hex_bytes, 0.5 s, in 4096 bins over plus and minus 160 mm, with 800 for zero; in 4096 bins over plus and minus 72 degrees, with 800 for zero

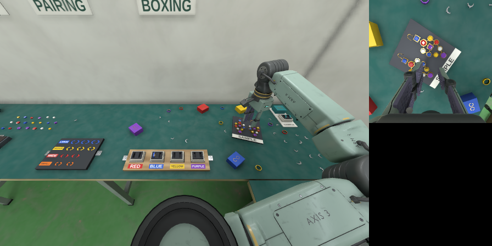R 326 420 435, 9 100 1, 24 -1 -97, 32. Base. Head 0 45. Camera 506, 0 71 71, 100 0 0

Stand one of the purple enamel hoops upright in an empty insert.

E867728F181482778DBB1800800800800800
